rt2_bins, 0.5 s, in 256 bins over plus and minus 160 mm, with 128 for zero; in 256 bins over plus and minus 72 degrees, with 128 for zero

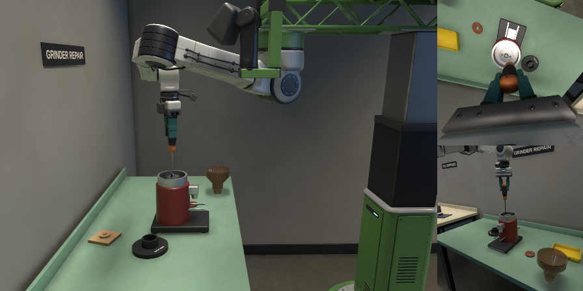R 678 -196 376, 0 0 -100, -43 90 0, 31. Base. Camera 541 1062 640, -3 -97 -24, -100 3 0

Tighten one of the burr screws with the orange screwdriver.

0 128 129 128 128 128 25 197 128 128 128
